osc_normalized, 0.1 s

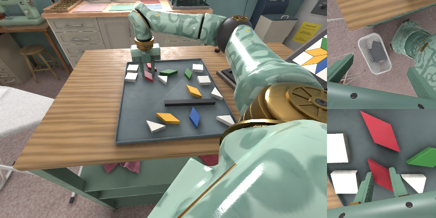R 533 -420 959, -1 -1 -100, -68 -74 1, 32. L 385 76 1160, 1 -1 -100, -97 -26 0, 110. Base. Head -50 48. Camera 142 -61 1310, 43 -51 -74, -77 -64 0

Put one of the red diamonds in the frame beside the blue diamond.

[-0.001, 0.004, 0.068, 0.000, 0.000, 0.000, 1.00, 0.000, 0.000, 0.000, 0.000, 0.000, 0.000, -1.00, 0.000, 0.000, 0.000, 0.000, 0.000]
